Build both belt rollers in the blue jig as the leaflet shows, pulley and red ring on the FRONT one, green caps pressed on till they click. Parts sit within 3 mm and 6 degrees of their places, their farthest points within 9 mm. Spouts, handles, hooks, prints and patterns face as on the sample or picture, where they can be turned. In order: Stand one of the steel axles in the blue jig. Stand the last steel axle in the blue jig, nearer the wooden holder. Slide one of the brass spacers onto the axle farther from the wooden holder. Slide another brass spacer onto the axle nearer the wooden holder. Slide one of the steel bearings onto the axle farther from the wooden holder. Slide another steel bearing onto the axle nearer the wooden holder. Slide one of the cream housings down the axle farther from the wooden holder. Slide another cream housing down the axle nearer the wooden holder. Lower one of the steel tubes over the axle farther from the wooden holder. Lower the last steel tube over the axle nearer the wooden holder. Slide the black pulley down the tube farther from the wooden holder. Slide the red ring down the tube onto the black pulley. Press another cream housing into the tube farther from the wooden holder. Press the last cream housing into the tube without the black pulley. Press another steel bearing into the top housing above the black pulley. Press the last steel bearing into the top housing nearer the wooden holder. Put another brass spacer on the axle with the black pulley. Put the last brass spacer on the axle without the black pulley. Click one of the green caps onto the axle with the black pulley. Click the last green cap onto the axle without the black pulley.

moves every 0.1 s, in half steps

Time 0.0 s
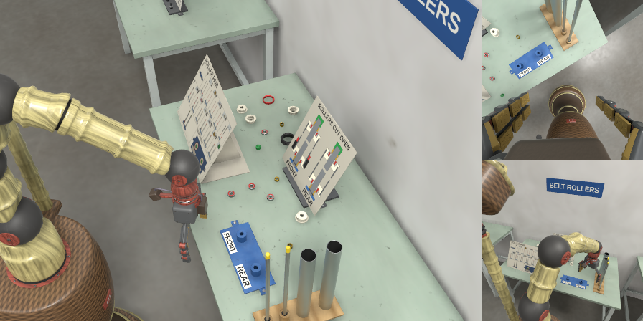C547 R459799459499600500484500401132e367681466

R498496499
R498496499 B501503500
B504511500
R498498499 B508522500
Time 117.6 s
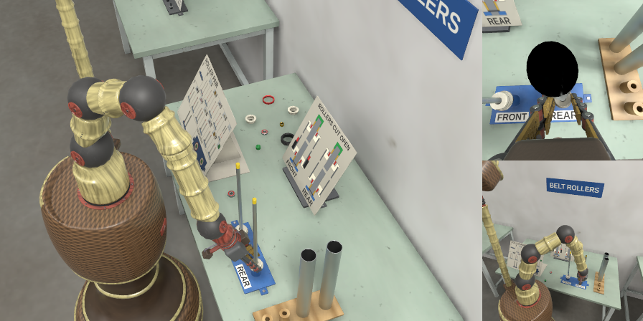C547 R499869485540590514533500406036e436712499

R497506503
R495498503499500504512
R496496501
hold
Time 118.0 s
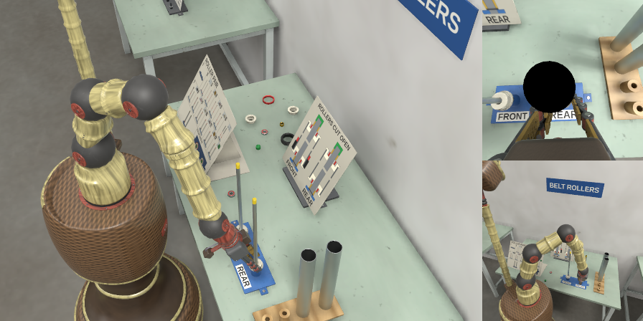C547 R499869485538591514533500406038e436710500

hold
hold
hold
R499496502
hold
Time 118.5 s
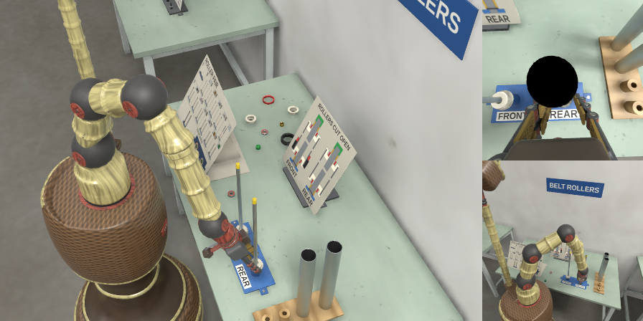C547 R498869485538591513533500406048e436710500

hold
R490490499
R479478494
R460460486
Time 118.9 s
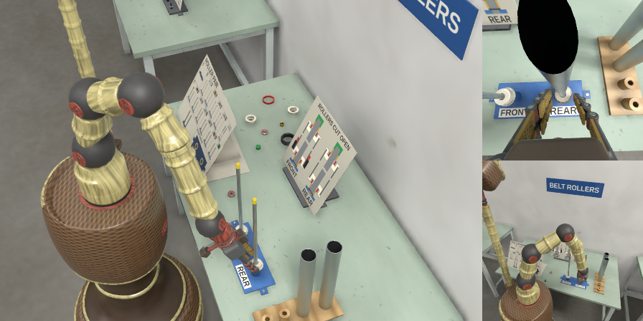C547 R496866484538591513533500406048e434708500

R447444482500500500516
R448426473
R458414466
R478406462499500504500
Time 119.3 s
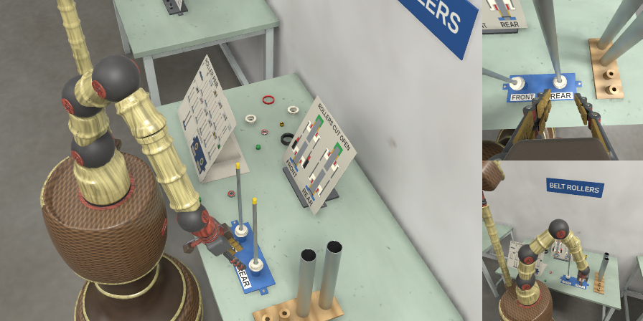C547 R486850477539591513533500406056e421697502

R498402460498500508500
R512400460496500511500
R523402461496500513500
R531404461495500517500
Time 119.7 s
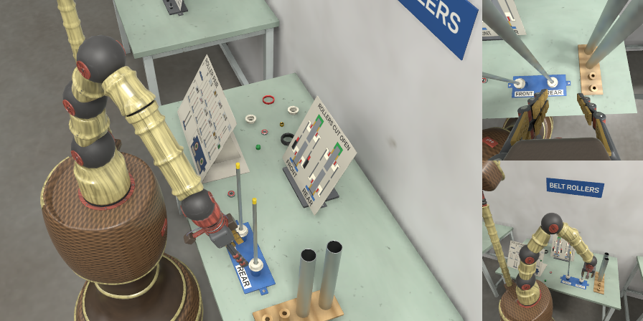C547 R489829469531594511533500406064e414688508

R536404463495500517500
R541406462495500517500
R546406466493500517500
R552410468493500517500
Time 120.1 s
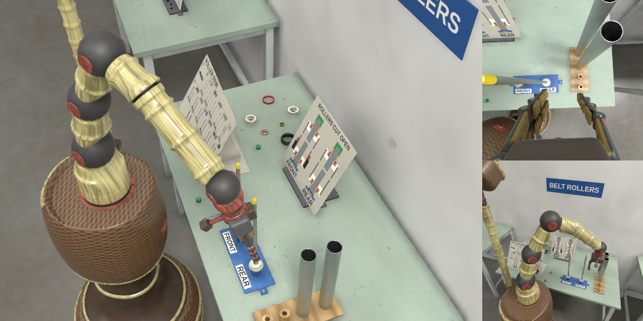C547 R498810461519598506533500406064e414686511

R557412471493500517500
R561418473495500517500
R569422473495500515500
R580436477496500513500
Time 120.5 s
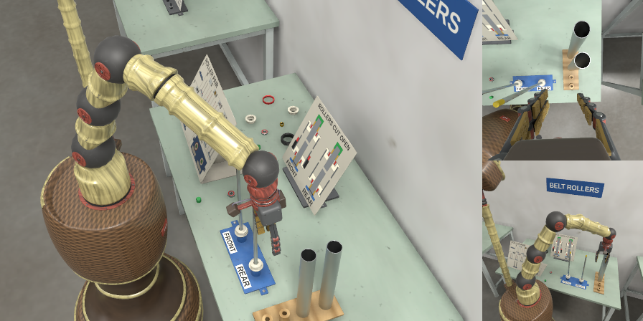C547 R512793454507600503533500406064e423689508

R588452479494500513500
R594482481495500509500
R591508484496500505500
R569528492
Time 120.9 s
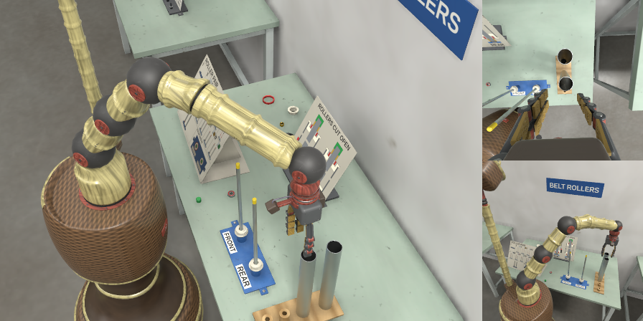C547 R531791450499600500533500406064e440700502

R542534498
R518526501
R505512504
hold
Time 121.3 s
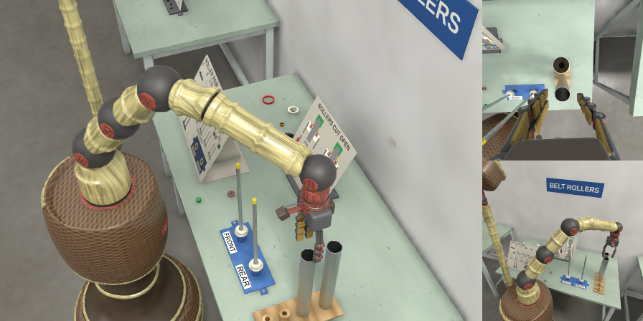C547 R535796449500600500533500406064e445704501

hold
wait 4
R497496503
hold
R499496504
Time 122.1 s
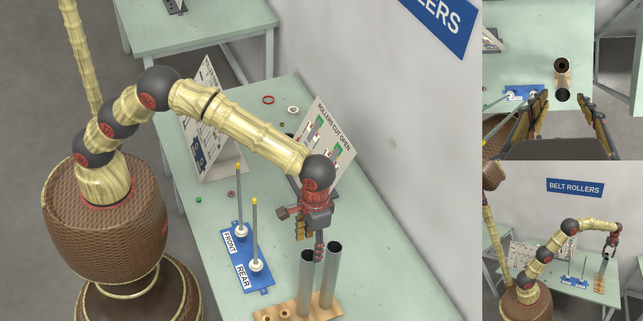C547 R536796450500600500533499406064e445704501

hold
hold
R496508501
R494522500
